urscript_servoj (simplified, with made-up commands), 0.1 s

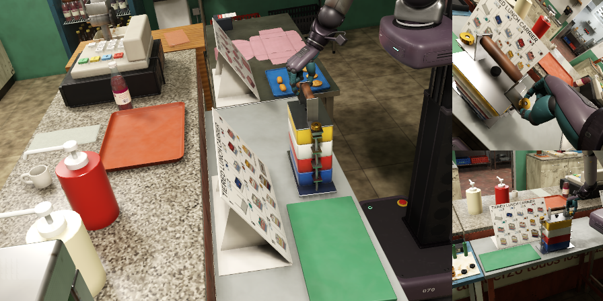R joints -43 40 -42 133 135 35 -129, 440 71 249, 0 1 -100, 96 26 0, 12, tips 13 28 124, 17 64 126, 7 45 63, -10 43 56, -22 42 51. Torso joints 898. Base. Camera 688 1254 872, 1 -83 -56, -99 7 -13
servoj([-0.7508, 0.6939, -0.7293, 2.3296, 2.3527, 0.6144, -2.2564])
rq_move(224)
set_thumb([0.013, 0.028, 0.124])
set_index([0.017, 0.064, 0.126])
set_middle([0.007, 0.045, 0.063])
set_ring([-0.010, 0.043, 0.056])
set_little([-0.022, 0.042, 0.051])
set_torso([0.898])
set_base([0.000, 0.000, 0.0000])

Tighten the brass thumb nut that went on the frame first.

servoj([-0.7805, 0.6958, -0.7340, 2.3356, 2.4104, 0.5816, -2.2403])
rq_move(255)
set_thumb([0.022, 0.051, 0.117])
set_index([0.019, 0.043, 0.118])
set_little([-0.021, 0.042, 0.051])
set_base([0.000, 0.000, -0.0005])
